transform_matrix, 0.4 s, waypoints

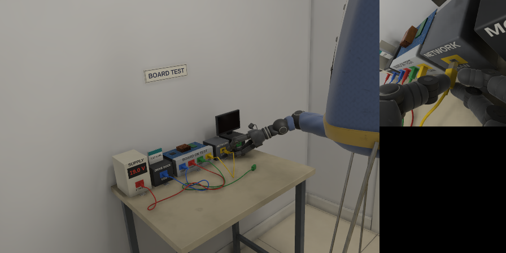R 725 -474 59, 77 53 -36, 7 -63 -78, 3, tips 0 -1 170, 15 27 160, -15 22 181. Base. Camera 53 648 585, 60 -74 -29, -79 -60 -10
matrix: 0.636 0.066 0.769 0.725 -0.574 -0.626 0.528 -0.474 0.516 -0.777 -0.360 0.059; gripper: 0.003; thumb: 0.000 -0.001 0.170; index: 0.015 0.027 0.160; middle: -0.015 0.022 0.181
base: 0.000 0.000 0.000

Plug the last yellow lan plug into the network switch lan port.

matrix: 0.637 0.064 0.768 0.733 -0.574 -0.627 0.528 -0.477 0.515 -0.777 -0.362 0.060; gripper: 0.000; thumb: 0.000 0.009 0.164; middle: -0.015 0.004 0.175
base: 0.000 0.001 0.000
